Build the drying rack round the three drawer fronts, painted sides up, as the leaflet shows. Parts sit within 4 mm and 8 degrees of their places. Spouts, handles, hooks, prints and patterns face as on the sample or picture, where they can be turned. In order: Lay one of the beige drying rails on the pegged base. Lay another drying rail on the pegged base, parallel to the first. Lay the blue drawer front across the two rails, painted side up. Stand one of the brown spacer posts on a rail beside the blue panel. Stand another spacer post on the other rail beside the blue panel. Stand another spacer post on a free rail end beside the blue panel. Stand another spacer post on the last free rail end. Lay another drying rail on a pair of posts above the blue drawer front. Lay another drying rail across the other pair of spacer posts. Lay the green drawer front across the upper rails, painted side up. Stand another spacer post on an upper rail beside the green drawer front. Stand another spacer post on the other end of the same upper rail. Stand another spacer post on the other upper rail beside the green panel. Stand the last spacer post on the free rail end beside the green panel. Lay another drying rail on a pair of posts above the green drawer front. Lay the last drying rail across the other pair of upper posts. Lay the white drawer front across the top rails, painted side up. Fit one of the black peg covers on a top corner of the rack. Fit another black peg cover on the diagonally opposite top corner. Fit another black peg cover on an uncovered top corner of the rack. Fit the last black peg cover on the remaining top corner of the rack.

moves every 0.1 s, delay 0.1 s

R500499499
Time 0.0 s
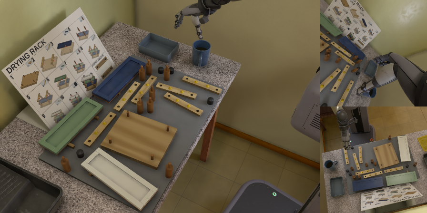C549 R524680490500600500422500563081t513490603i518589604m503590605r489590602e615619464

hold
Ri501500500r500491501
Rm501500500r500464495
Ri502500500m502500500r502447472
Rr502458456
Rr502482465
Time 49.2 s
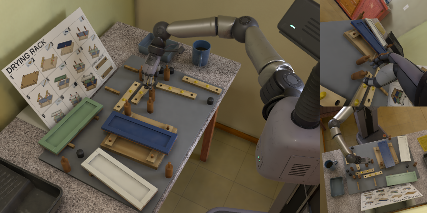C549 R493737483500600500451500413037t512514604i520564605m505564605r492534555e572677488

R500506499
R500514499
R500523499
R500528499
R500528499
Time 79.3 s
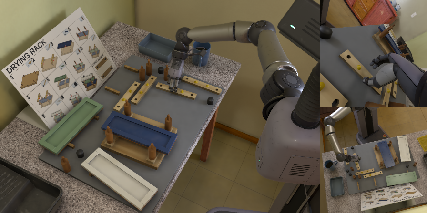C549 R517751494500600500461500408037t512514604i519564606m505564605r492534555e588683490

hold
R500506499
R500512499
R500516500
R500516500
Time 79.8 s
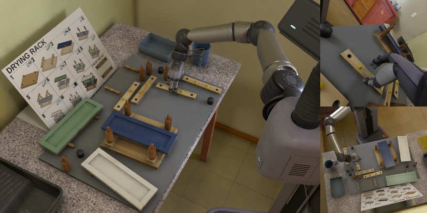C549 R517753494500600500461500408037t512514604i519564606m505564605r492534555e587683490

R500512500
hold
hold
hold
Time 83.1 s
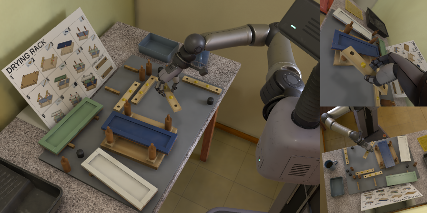C549 R507725460501600499406501465021t513522604i520556605m505556605r492536547e600684489

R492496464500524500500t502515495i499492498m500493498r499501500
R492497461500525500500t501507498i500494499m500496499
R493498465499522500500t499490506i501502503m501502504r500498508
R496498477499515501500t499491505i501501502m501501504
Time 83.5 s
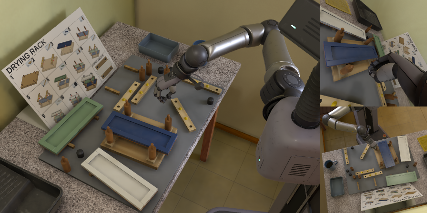C549 R505724449501600499400501491000t514540600i519547604m505545602r491536547e593682490

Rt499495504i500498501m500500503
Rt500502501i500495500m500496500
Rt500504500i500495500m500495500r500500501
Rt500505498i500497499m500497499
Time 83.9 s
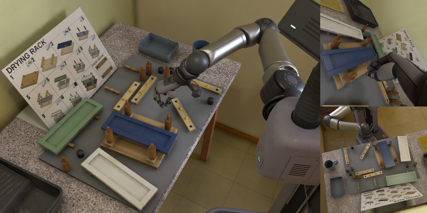C549 R504724445500600498400500500000t513534604i520545606m505545605r492534555e589680490

Rt501512495i499494497m499494497r500500499
R500495499t501507497i499498499m500498498
R500489499t500493500i501509500m500509500
R503486502500498500500t500480501i501516501m501519501r500500501
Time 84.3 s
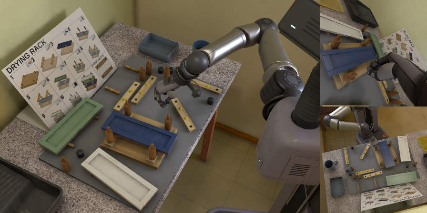C549 R504723445500600498400500500000t513537603i520544605m505543605r492534554e589680490

R507488505500496500500t500478502i501516501m500519501
R513501512501492500500t500484501i499513500
R519517517501489500500t500493500
R525532522501485500500
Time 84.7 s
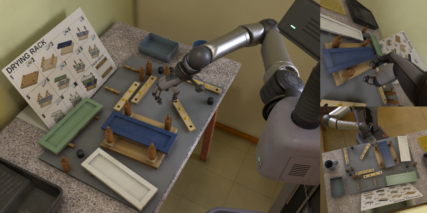C549 R506721447500600499400500495034t513516605i520562606m505563605r492534555e592681490

R529541526501483500500
R530545528501482500500
R531547529501482500500
R528547525501484500500
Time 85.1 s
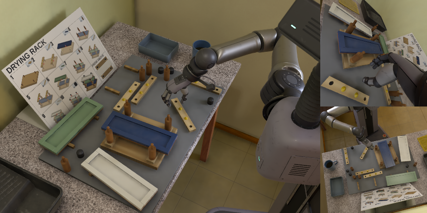C549 R516734456500600499403500477036t513515605i520564605m505564605r492534555e606686488

R523545521501486500500
R515539514501491500500
R508531508
R503520503
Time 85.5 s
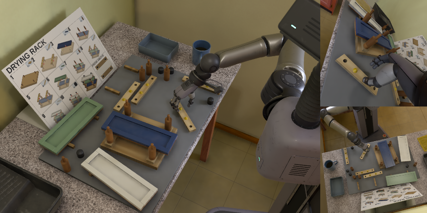C549 R523748462500600500407500463036t513515605i520564605m505564605r492534555e614687485

R501510500500499500500
R500503499
hold
hold
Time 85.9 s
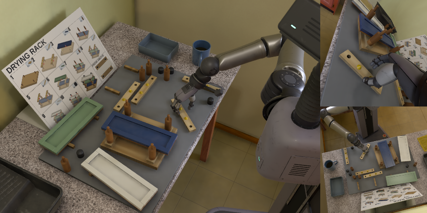C549 R523751463500600500408500462036t513515605i520564605m505564605r492534555e614687485

R500505499
R499511499
R500516499
R499517499
R500512499
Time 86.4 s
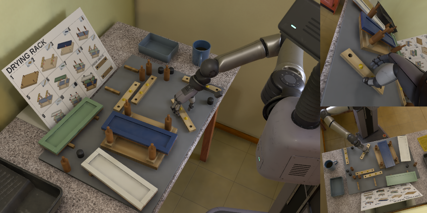C549 R523754463500600500408500462036t513515605i520564605m505564605r492534555e613687485

hold
hold
hold
R500500499
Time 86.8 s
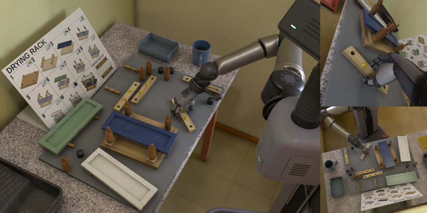C549 R523757463500600500408500462036t513515605i520564605m505564605r492534555e612687486

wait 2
Rt500505500i500496500m500495500
Rt500506500i500495500
Rm500494500
Rt500505500i500495500m500494500
Rt500504500i500495500m500497500
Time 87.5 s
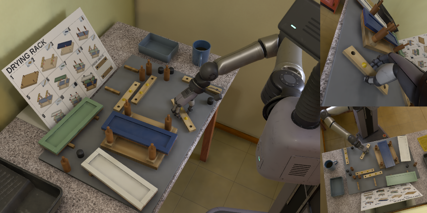C549 R523757463500600500408500462027t513520605i520559605m505559606r492534555e612687486

Rt500499500i500495500m500500499
Rt500506498i500498499m500496498
Rt501516495i499495498m500492497r500500498
Rt502525492i499491497m500488496
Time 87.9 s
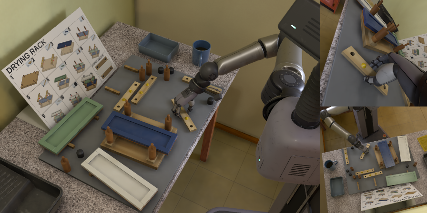C549 R523757463500600500408500462024t513520604i520557605m505557605r492534555e612687486

Rt502525492i499489497r500500497
R499498499t502523492m499488495
R499492499r500500498
R498482499r500500498
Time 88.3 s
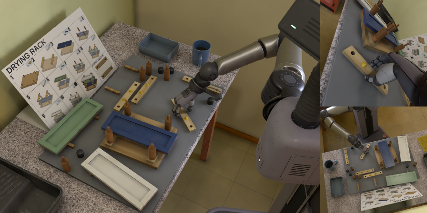C549 R523757463500600500408500462022t513522604i520557605m506557605r492534552e612687486

R495469497500502500500r500500498
R490458495500505500500
R485451491500508500500r500500498
R480449489500510500500
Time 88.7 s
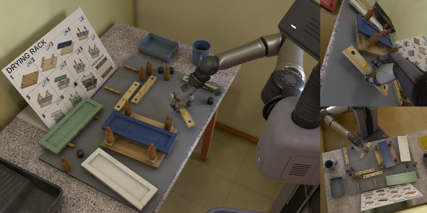C549 R521747462500600500406500465022t513522604i520557605m505557605r492534550e613687485

R478449487500511500500
R478451486500511500500r500501498
R481458486500511500500
R483467486500511500500
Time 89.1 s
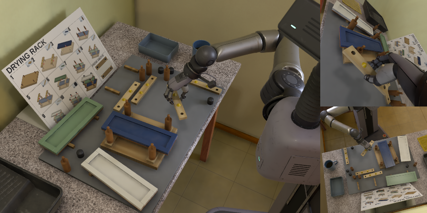C549 R515732458500600500403500476022t513522604i520557605m505557605r492534548e609687487

R482479484500512500500
R480487480500514500500r500501500
R477493473500517500500
R476495466499521500500
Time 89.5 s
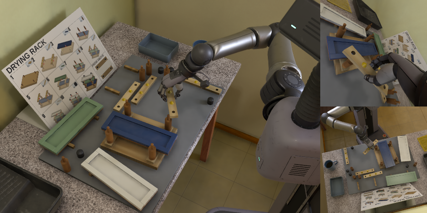C549 R509725453500600500401500490022t513522604i520557605m505557605r492535547e600684489

R478497461499523501500
R482497457499524501500
R487497454499525501500
R492498452499525501500
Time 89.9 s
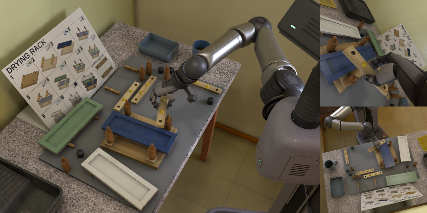C549 R502724441500600499401500515022t513522604i520557605m505557605r492536547e583679490

R497500455499522501500e438487481
R500504461500519501500
R501510473
R501514485500507500500
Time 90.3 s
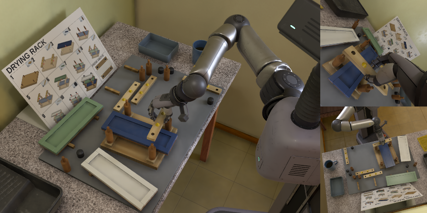C549 R500724428499600499407500538022t513522604i520557605m505557605r492536547e563674485

R501513494
hold
hold
hold
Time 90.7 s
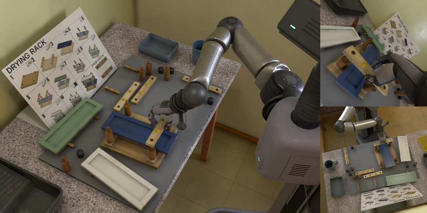C549 R501728425499600499409500542022t513522604i520557605m505557605r492536547e558674483

hold
R501501498501499500500
R501502498502499500500
R501505498
R500508499
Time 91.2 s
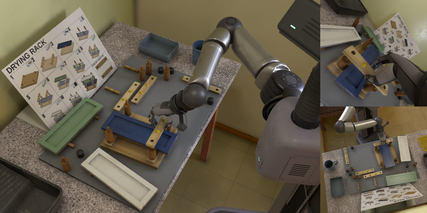C549 R501729425499600500409499541022t513522604i520557605m505557605r492536547e557674483

R500511499
R500513499
R500514499
R501514499
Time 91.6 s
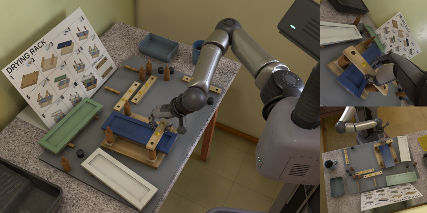C549 R501732425499600501409499541022t513522604i520557605m505557605r492536547e556675482

R501512499
R501508499
hold
R500502499
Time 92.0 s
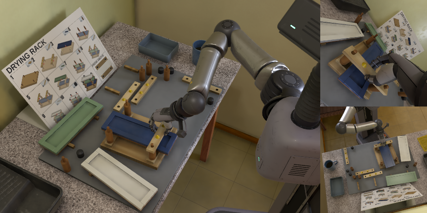C549 R501736425499600501409499541022t513522604i520557605m505557605r492536547e556677482

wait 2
Rt502517495i498491498m500490497
Rt500506499i499497499m500497499
Rt500499500i500501500m500501500
Rt500498500i501502500m500502500
Rt500497500i501503500m500503500
